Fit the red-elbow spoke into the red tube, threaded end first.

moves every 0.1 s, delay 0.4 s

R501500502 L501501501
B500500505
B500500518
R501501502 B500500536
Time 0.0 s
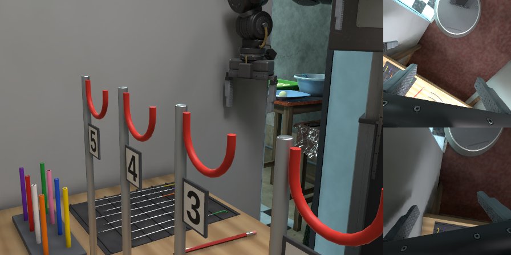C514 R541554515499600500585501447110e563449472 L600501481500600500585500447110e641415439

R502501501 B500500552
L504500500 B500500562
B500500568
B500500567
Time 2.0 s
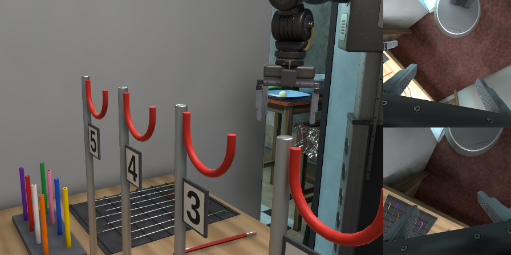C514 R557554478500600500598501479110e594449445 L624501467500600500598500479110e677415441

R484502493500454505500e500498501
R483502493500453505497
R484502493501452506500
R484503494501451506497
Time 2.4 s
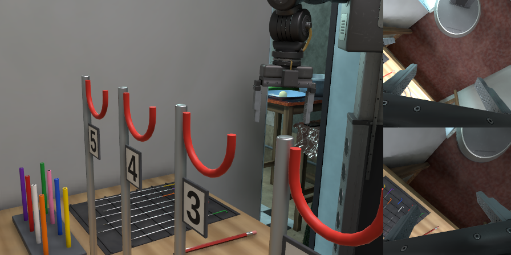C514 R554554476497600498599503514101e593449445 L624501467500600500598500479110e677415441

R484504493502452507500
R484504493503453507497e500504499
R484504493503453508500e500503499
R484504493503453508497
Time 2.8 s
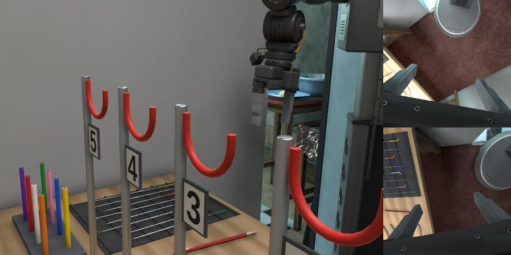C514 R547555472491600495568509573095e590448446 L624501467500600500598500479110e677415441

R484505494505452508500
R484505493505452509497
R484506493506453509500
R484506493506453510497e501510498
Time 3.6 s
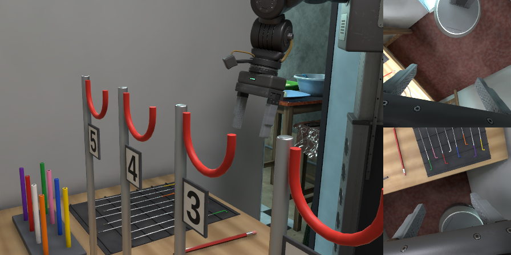C514 R534558465481597488441498581083e586452444 L624501467500600500598500479110e677415441

R484508493509454511500e502516498
R484508493510454512497e501518498
R484509493511454513500e503519498
R485509493511454513497
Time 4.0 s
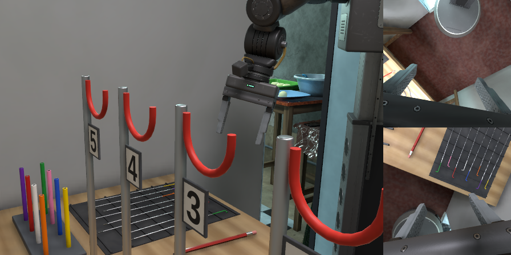C514 R528561462475596485406480528077e585456444 L624501467500600500598500479110e677415441

R485509493512455513500
R484510493513455514497
R484511493513456514500
R484511493514456514497e504524500
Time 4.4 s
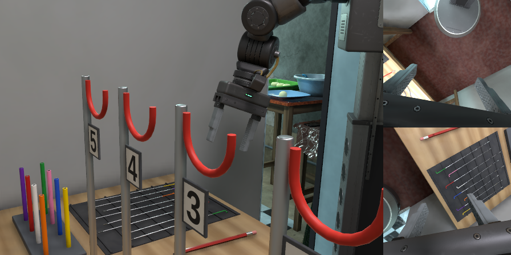C514 R521564458470594481414465462071e584462443 L624501467500600500598500479110e677415441

R484511493515457515500e504523502
R484511493515457515500
R485512493515457516500
R485512493516458516500
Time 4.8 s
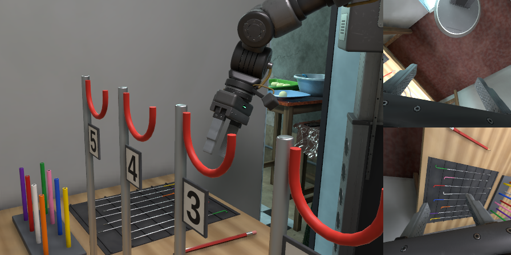C514 R515568455465591478462465414065e585471443 L624501467500600500598500479110e677415441

R488510495513466513500
R491507497510476509500e503516503
R495504499505487505500e501509502
Re501504501
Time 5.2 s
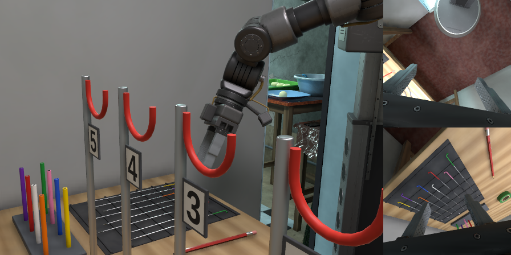C514 R508573451460588475526484405065e586481444 L624501467500600500598500479110e677415441

R500501502500499501500
R501500502
hold
R496502499500500500489
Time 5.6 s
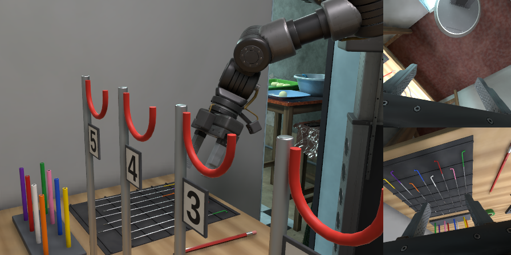C514 R505575449458587473554500416065e587489445 L624501467500600500598500479110e677415441

R487507494
R478512488500500500466e480506502
R471517483
R469521480500499500460
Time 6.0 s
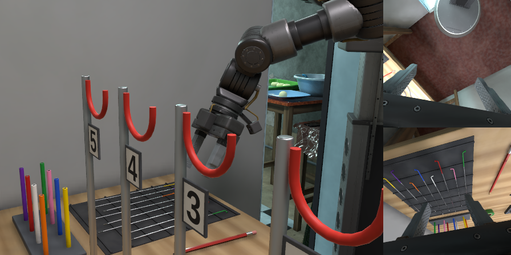C514 R505575449458586473554500416065e588489445 L624501467500600500598500479110e677415441

R470525481500498500460
R476525485499498500460
R486522492499499500465
R494516497
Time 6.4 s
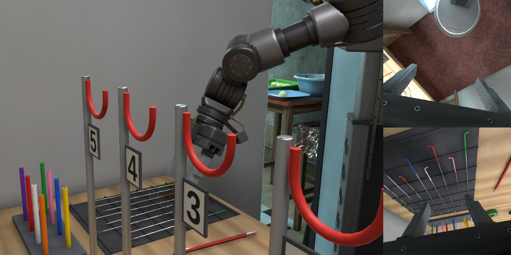C514 R495581443458587473555500416065e581491446 L624501467500600500598500479110e677415441

hold
hold
hold
hold
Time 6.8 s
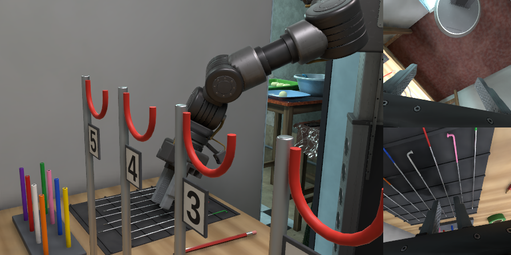C514 R487590437459587472556500417024e572499449 L624501467500600500598500479110e677415441

hold
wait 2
R501501502
R501501503
hold
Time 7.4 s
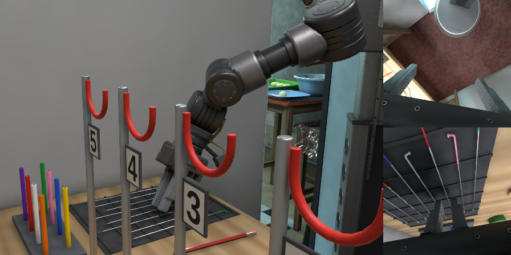C514 R486591437459587472556500417016e571500449 L624501467500600500598500479110e677415441

hold
hold
R501501501
R501502501
R500503501
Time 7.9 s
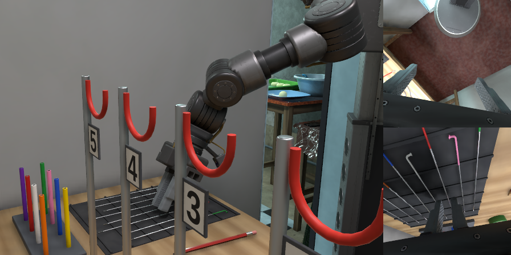C514 R487591438459587472556500417016e571500449 L624501467500600500598500479110e677415441

R500504501e494501501
R500505502
R500505501
R501506502
R501505501
R500505501
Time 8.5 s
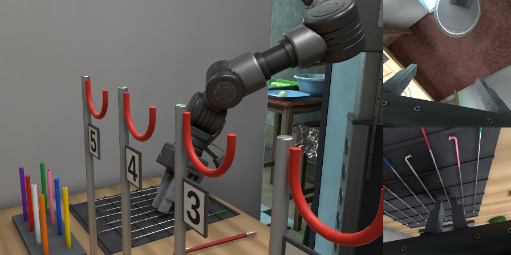C514 R487593438459587472556500417016e571501450 L624501467500600500598500479110e677415441

R500505501
R500505502
R500500501
hold
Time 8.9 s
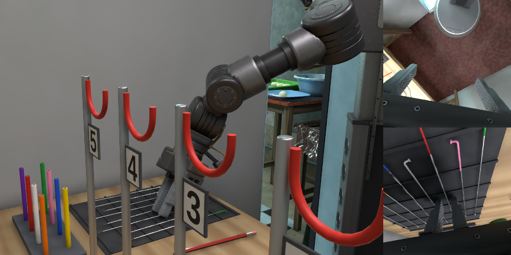C514 R487595438459587472556500417016e571502450 L624501467500600500598500479110e677415441

R500500501
hold
hold
hold
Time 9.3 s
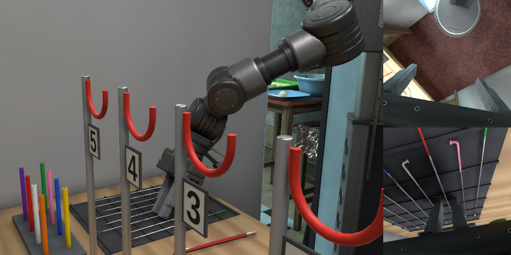C514 R487595437458586472556500417016e571502450 L624501467500600500598500479110e677415441

R500500502
R500501502500500500484
hold
hold
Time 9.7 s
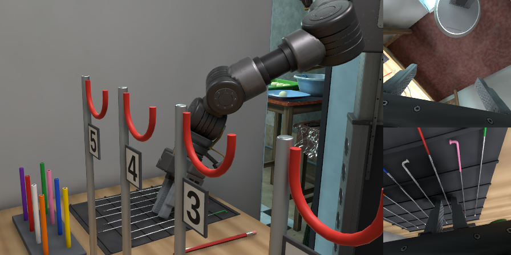C514 R487595437459587472556500417016e571502450 L624501467500600500598500479110e677415441

hold
R500499501
R500495501
R500489501
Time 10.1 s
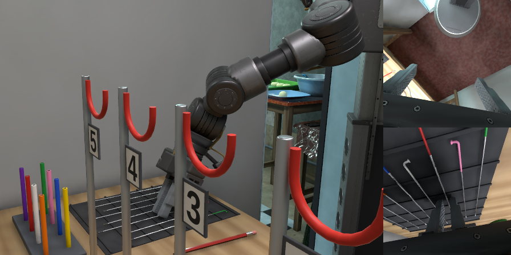C514 R487595438459587472556500417012e571502450 L624501467500600500598500479110e677415441

R501483501
R501481501
R501486501
hold
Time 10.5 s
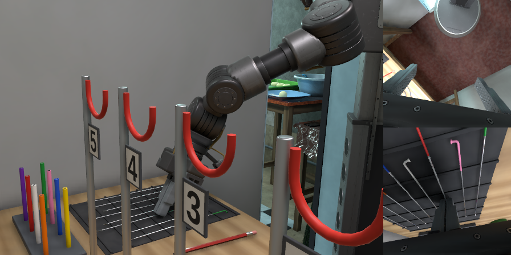C514 R487594438458587472556500417001e571502450 L624501467500600500598500479110e677415441

hold
hold
hold
R503493497496504497500
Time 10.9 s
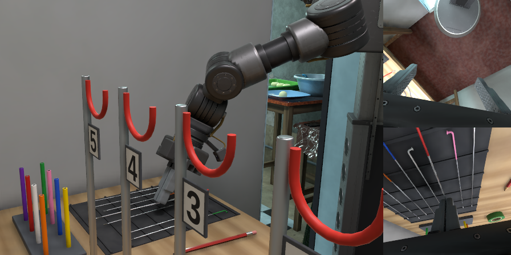C514 R487587437458586472556500417001e572498448 L624501467500600500598500479110e677415441

R506485491492509494500
R507475484488515491500e492468493
R508470480485519488500
R505465476482522487500
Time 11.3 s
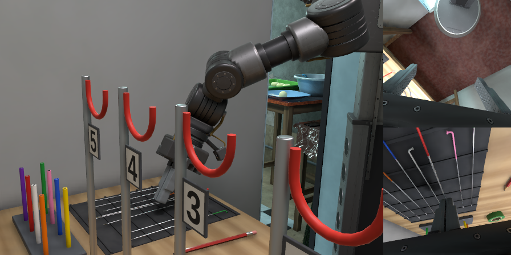C514 R487587438459587472556500417001e572498448 L624501467500600500598500479110e677415441

R502466476482522487500
R498466475482522487500
R495467475482522487500e484466502
R491467476482522487500
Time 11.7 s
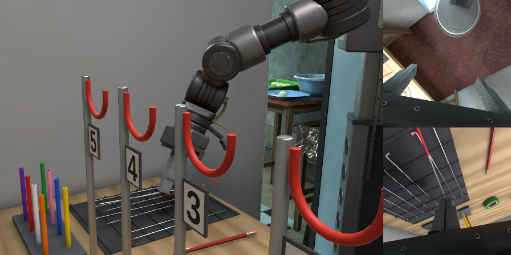C514 R489578431463586466538481410001e570486446 L624501467500600500598500479110e677415441

R487467478482522487500
R483468479482521487500
R481468479481521487500
R478470482482522487500
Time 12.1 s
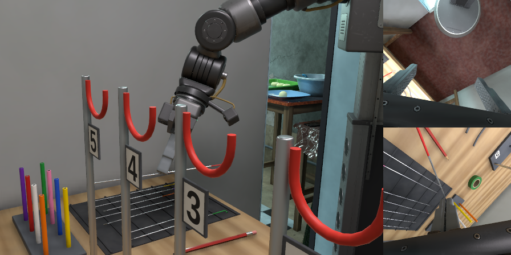C514 R489565420466583455503454411001e565471445 L624501467500600500598500479110e677415441

R476470484482522487500e483491507
R473471486482522487500e484493508
R472473489482522487500e484500506
R469475491482522487500
